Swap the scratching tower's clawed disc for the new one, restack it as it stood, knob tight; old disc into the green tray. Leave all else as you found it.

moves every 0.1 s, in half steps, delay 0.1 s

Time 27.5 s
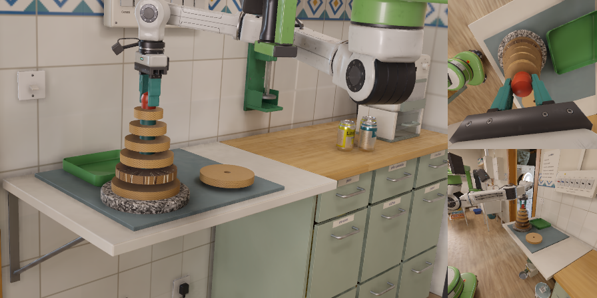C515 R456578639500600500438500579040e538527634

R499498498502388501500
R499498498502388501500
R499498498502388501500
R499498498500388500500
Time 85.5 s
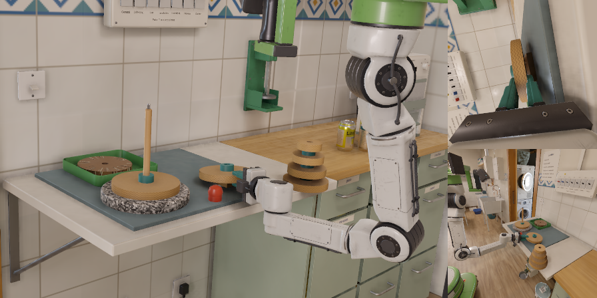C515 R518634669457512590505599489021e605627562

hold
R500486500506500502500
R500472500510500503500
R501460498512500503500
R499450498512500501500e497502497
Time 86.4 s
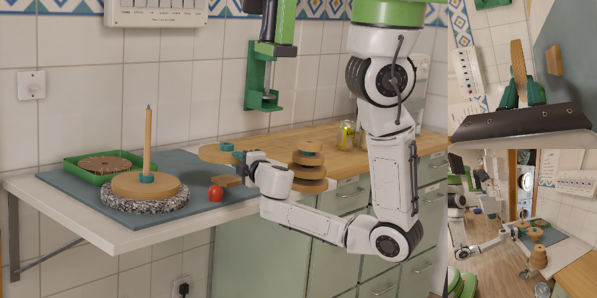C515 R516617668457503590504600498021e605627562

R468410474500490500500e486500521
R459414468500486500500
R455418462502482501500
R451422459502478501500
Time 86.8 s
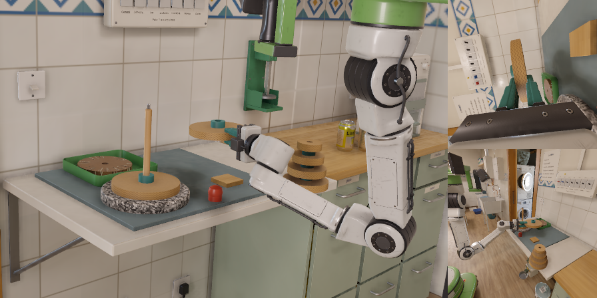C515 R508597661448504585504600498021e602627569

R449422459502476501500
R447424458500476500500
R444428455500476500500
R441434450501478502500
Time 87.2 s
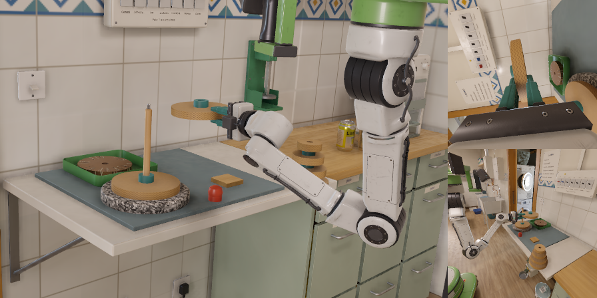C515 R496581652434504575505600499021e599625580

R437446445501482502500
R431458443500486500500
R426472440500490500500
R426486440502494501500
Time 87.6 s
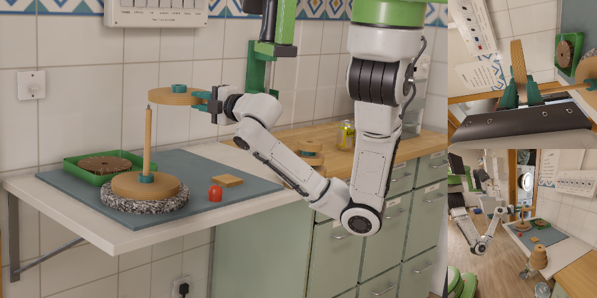C515 R484572642427504568505600499021e592623587

R433496444
R445500451
R458502463
R472502475499498502500
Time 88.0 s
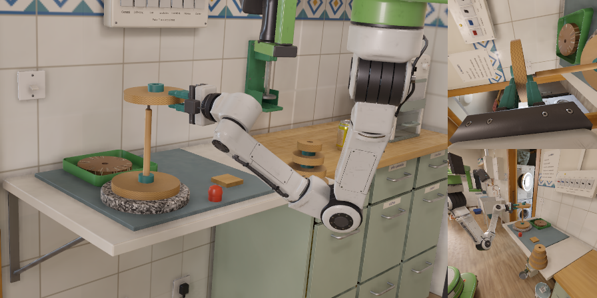C515 R470572630426503567504600500021e578623590

R487500488
R497500497
hold
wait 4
R500506500499500502500
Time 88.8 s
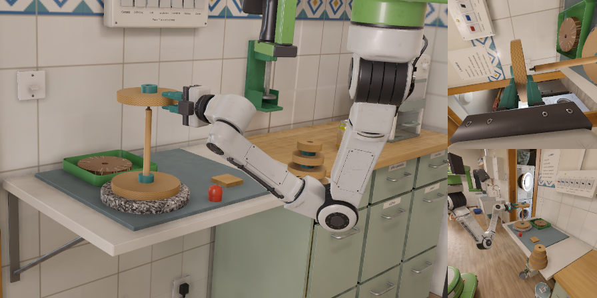C515 R468572629425503566504600500021e577623590

R500514500496500505500
R500522500
R500526500
R500530500
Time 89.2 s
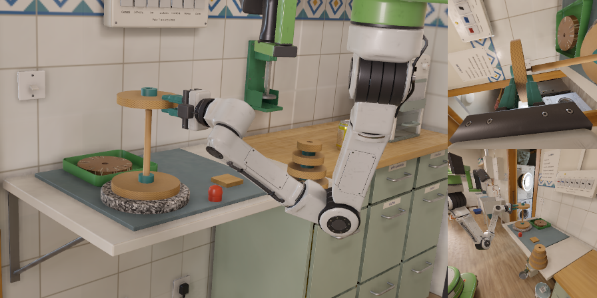C515 R468576629425502566502600498021e578625584

R500530500
R502530501
R502532501
R500542500
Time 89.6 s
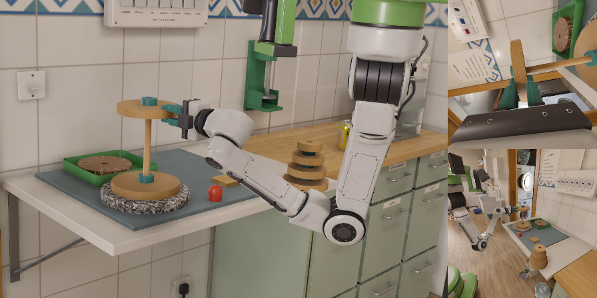C515 R468582629425503566502600498021e580628577

R500552500e518508466
R500568500e529504477
R500580500
R500586500
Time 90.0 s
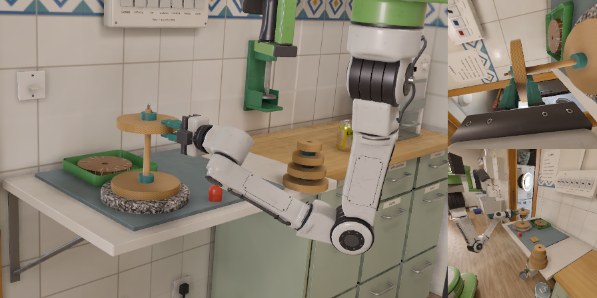C515 R468593629425502566501600498021e584629572

R500586500
R501584498500500500500
R501578498
R500562500
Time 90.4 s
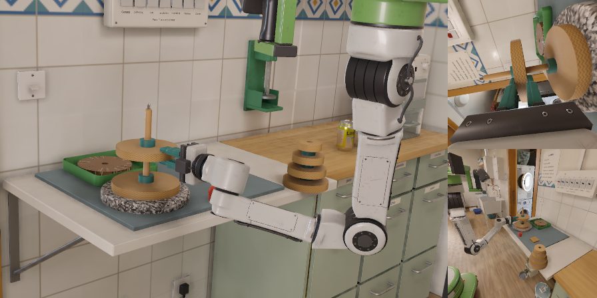C515 R468611629425502566501600498021e590628571

R500544500
R500532500e502502494
R500524500e500502494
R500512500
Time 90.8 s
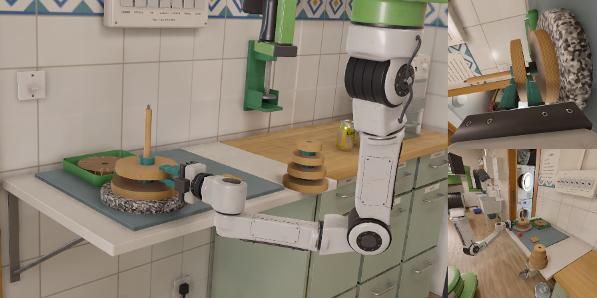C515 R468622629425502566502600498021e592629571

R500502500500500500510
R502500501500500500507
hold
hold
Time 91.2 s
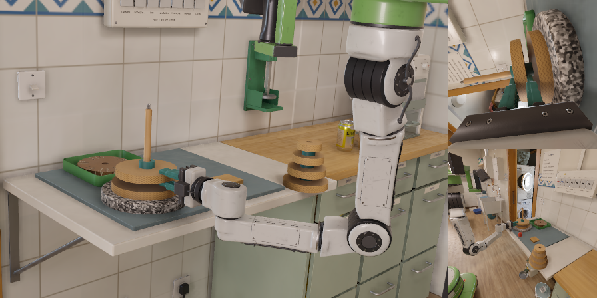C515 R468623629425502566501600498027e592628571

hold
hold
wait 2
R508498492
R522496481
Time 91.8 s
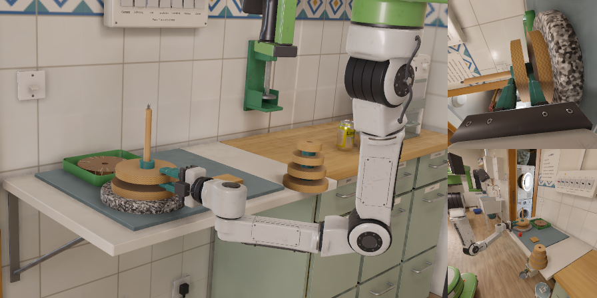C515 R468623629425502566501600498028e593628571

R538496469
R550496464500502500500
R560496479499504498500e561480519
R568494503497506497500e560478515
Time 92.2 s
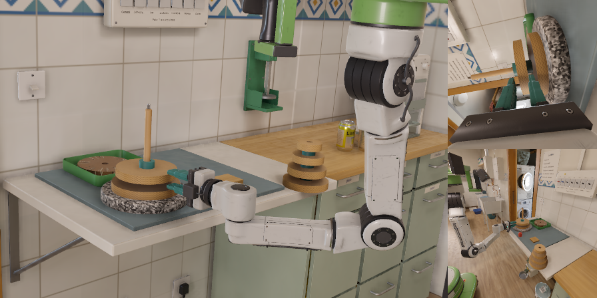C515 R477623622426502567502600498028e604625576

R579492531493512494500e562476515
R586492547491514493500e564472516
R592492557492516492500e567468515
R596492558492516492500e566464510
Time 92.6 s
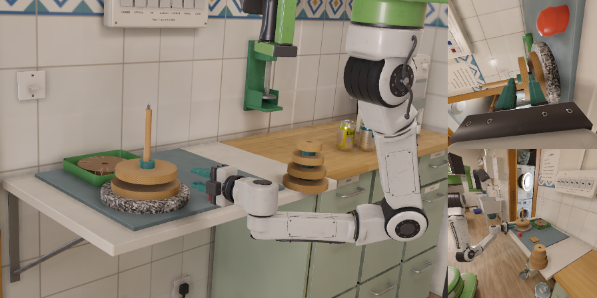C515 R494621629431509572505600493028e618619579

R596494558493518494500e565464504
R596496556495518495500e563464497
R597502554497518497500e561464490
R597508552499516498500e559466483
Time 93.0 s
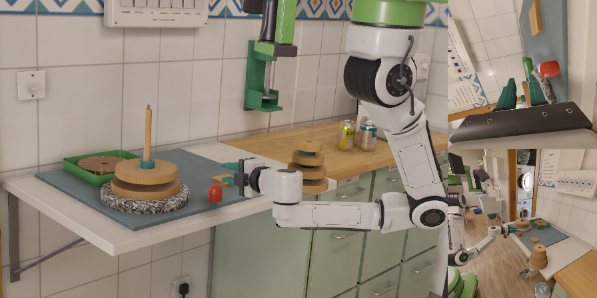C515 R514620641442515580509599487028e632611579

R598516551501516498500e553470473
R598520551502518501500
R597524548506518502500
R597530546508518502500
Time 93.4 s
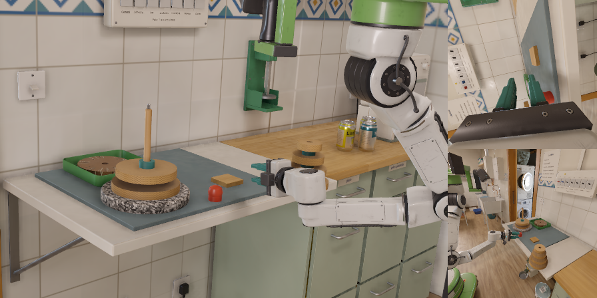C515 R533623650450516585508599487028e640606575

R596534544509518505500
R596536542511518505500
R596536542511518505500
R594536541509516505500
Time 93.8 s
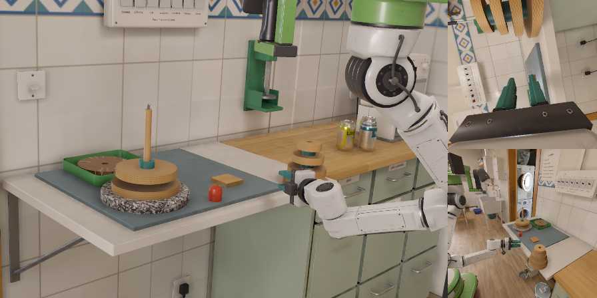C515 R553630659462508592504600492028e646603567

R586536543509514505500
R577534543508512502500
R561532542504510501500
R546528542502506501500
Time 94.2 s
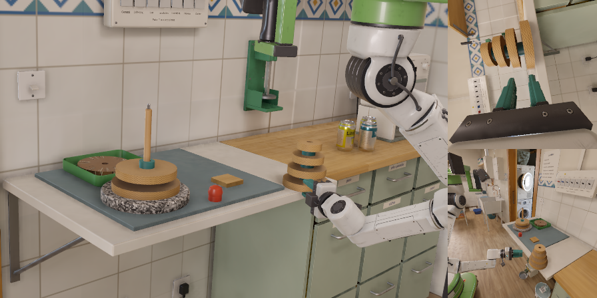C515 R572638668471501596501600499028e648600568

R531522536
R522516527
R511510513
hold
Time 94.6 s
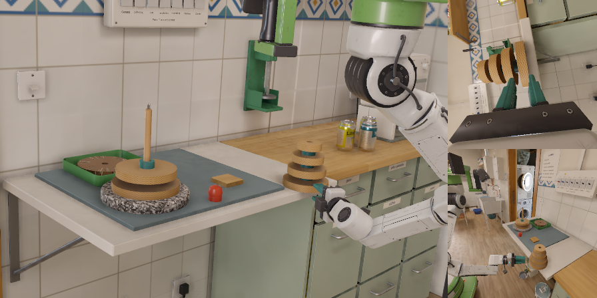C515 R579643676474500597500600500028e648599573

hold
R500498500
hold
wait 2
R497500510
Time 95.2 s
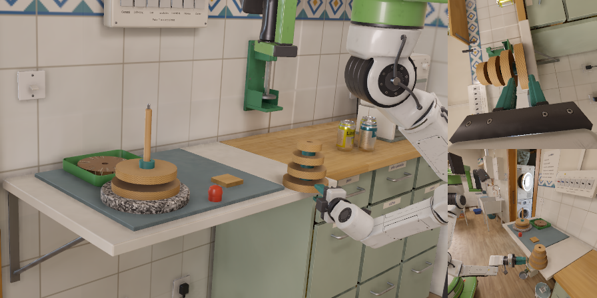C515 R580643676474500597500600500028e648599574

R492500521499500502500
R490500528
R489500530e484510518
R491500531502500501500e484508518
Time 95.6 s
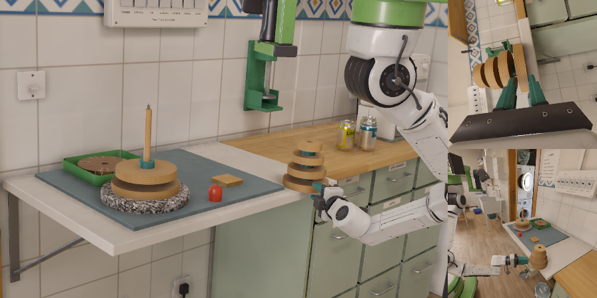C515 R578643682474500597500600500028e645600578

R491500531
R492500527500500500500
R493498523
R496498513
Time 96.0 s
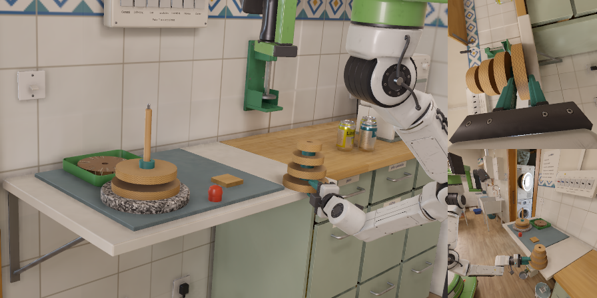C515 R577644687474499597499600500028e643601581

hold
hold
R501500498500500500472
hold
hold
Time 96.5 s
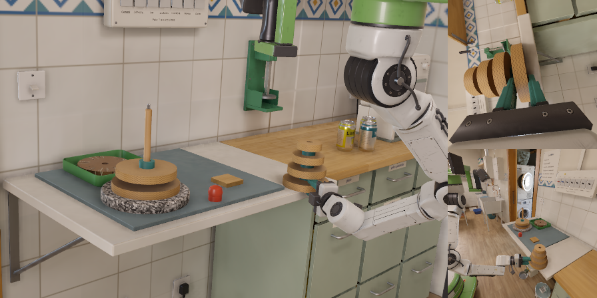C515 R576643688474500597499600500026e642601582

hold
hold
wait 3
R500486500
R500474500
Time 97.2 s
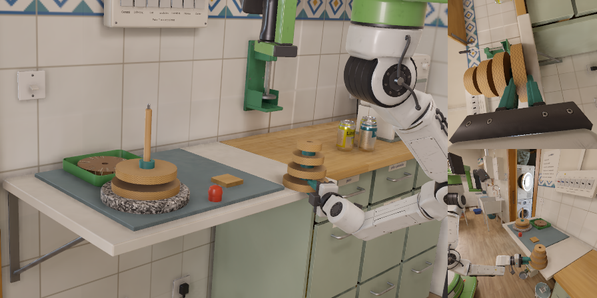C515 R577644688474500597499600500021e642601582

R498462499
R497452497
R491440495
R486430492
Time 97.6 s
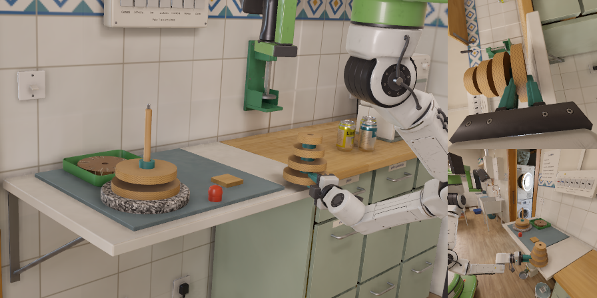C515 R576636688474500597500600500021e645599580

R479420488502498501500
R471416486502496501500
R457422477502494501500
R442430471502490501500
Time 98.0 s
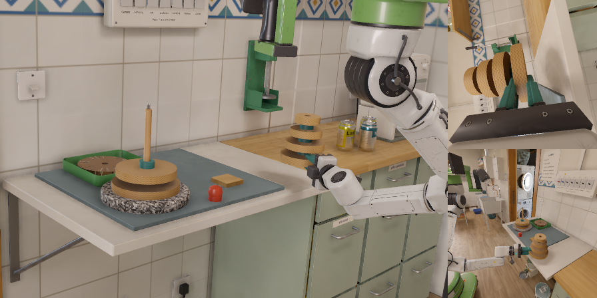C515 R572621686473500596499600500021e647598577

R431442464502488501500
R425450462502486501500
R422456459502484501500
R424456460502484501500
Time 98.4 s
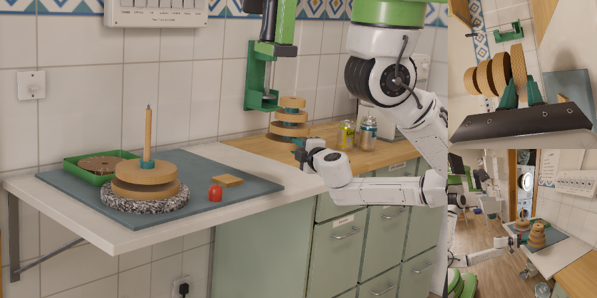C515 R556607678463500593500600500021e647597580

R424456460502484501500
R422456459502484501500
R424456460502484501500
R424456460502484501500
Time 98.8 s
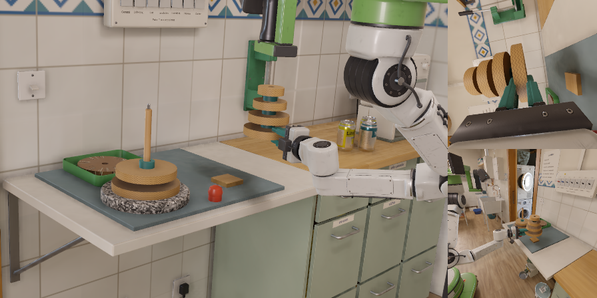C515 R542599671454500589500600500021e645597586

R424454460500484500500
R424454460499484502500e468492555
R424454460501484502500
R423456457502484501500
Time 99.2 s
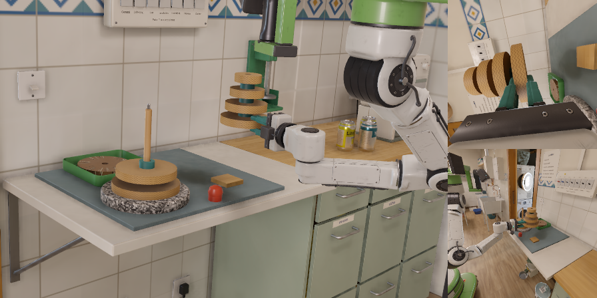C515 R526590662444500583499600500021e639595596

R423456457502484501500
R425456458502486501500
R426456460502486501500
R425458458500484500500
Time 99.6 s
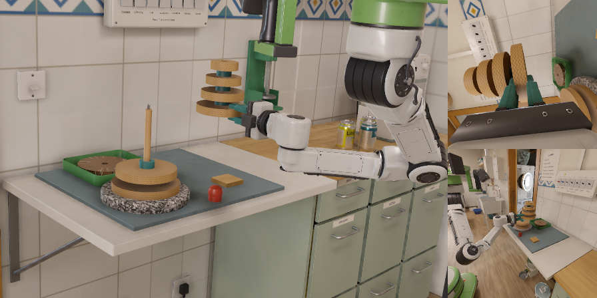C515 R507580653434499575500600500021e626595610

R423462457502486501500
R421466457501488502500e420496546
R419474456501490502500
R419482456500492500500
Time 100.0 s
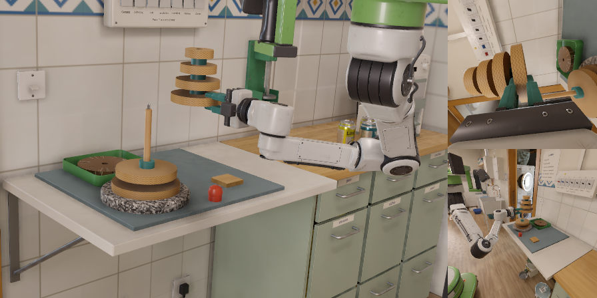C515 R490572644427499569499600500021e610594620

R419490456
R421496457502498501500
R430500461e415510505
R443502467e429506503
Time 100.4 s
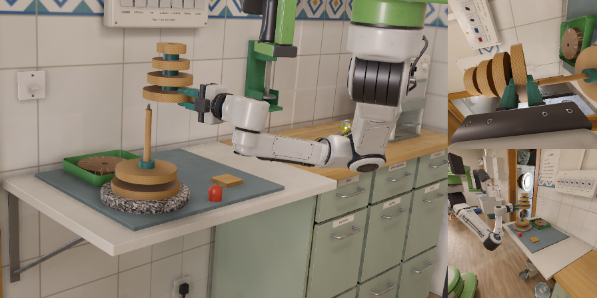C515 R473571635425499566500600501021e590597623

R457502475e448504500
R471502484
R486500492
R497498497499500502500
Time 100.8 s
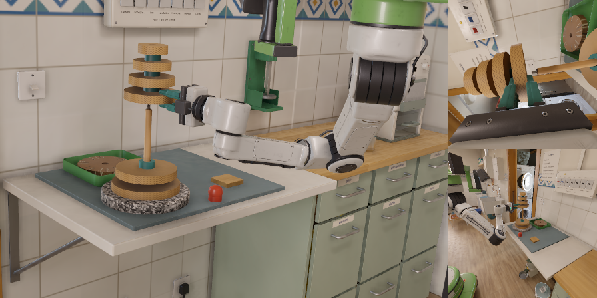C515 R465572631425499566500600501021e582597623

hold
hold
hold
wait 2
R499508502500500500500
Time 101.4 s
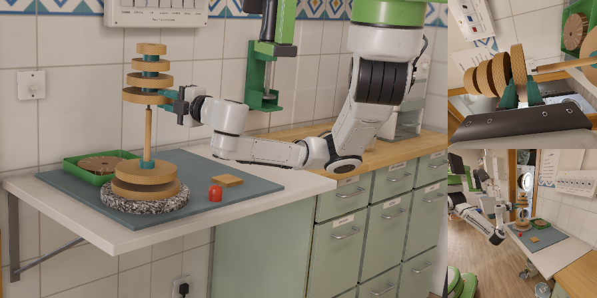C515 R465572631425499566499600500021e582597623

R501516504
R501524502
R500528500
R500532500
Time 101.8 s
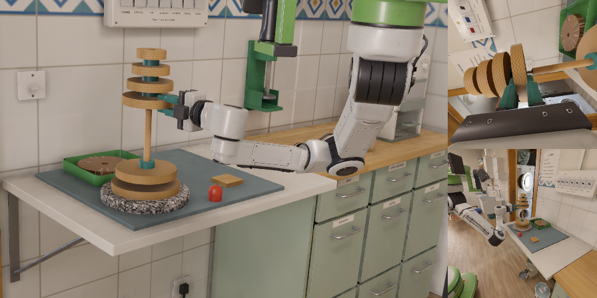C515 R465576631425499566499600500021e583599622

R500532500
R501532498
R500532500
R500530500e507504496
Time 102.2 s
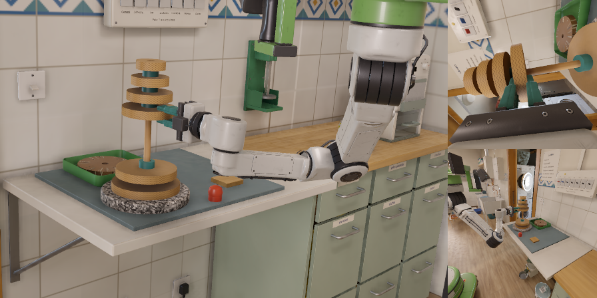C515 R465584631425499566499600500021e585602619

R500534500e507504496
R500540500e509510490
R501548498
R500554500
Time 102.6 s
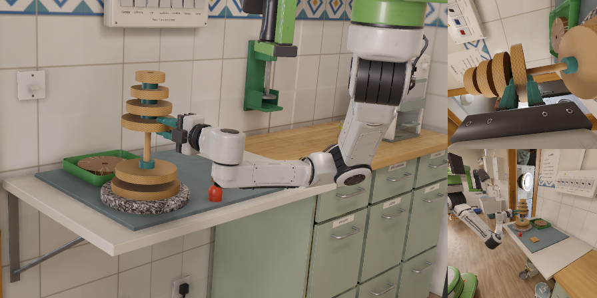C515 R465591631425499566499600500021e587603618

R500558500
R502560501
R501558498
R501552498500500500500
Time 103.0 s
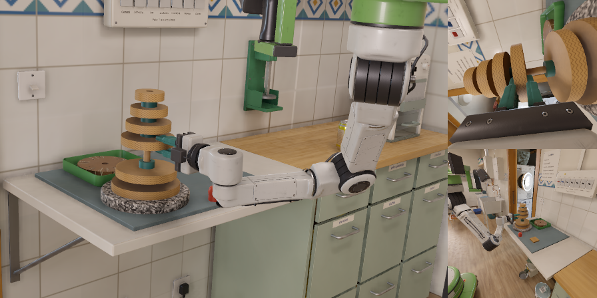C515 R465605631425499566499600500021e589608613

R501546498
R502536501
R500526500
R500512500
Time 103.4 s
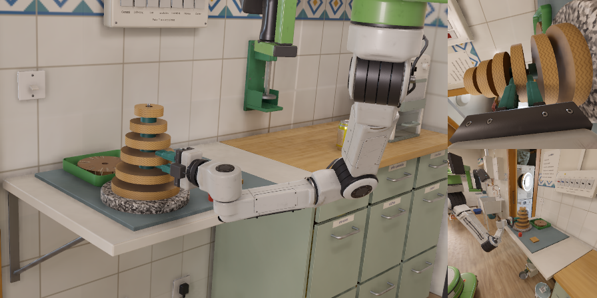C515 R465613631425500566500600500021e589609610

R500504500500500500510
R502500501500500500507
hold
hold
hold
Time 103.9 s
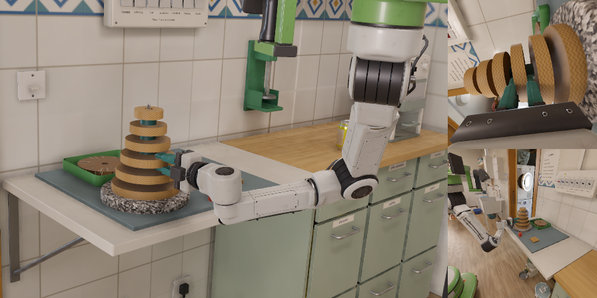C515 R465614631425500566499600500025e590609610

hold
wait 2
R509498490
R520498481
R535496470e528498497
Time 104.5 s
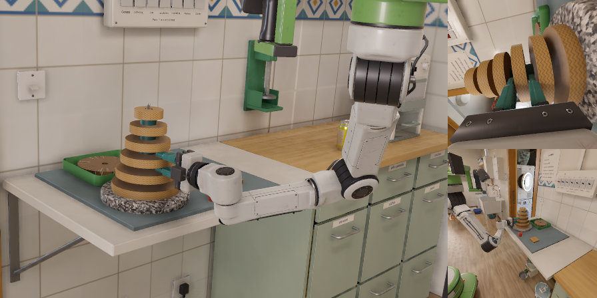C515 R466614630425500566499600500028e591610610

R544496462499500498536
R544498469496500493500
R538502484489500488500
R533504501483500481500
